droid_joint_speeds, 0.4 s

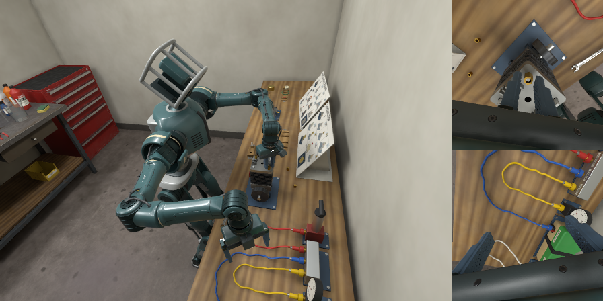R joints 124 75 -112 88 -84 95 -113, 452 -483 309, 12 -1 -99, 82 57 9, 110. L joints 94 9 -88 84 94 -93 -162, 452 -25 233, 0 1 -100, -84 -54 0, 21. Torso joints 429. Base. Camera 548 -825 992, -27 73 -63, 96 28 -9

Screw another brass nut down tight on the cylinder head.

[0.00, 0.00, 0.00, 0.00, 0.00, 0.00, 0.00, 0.00, 0.02, 0.00, 0.02, 0.01, 0.02, -0.02, 0.05, 0.75, 0.000, 0.000, 0.000, 0.000]
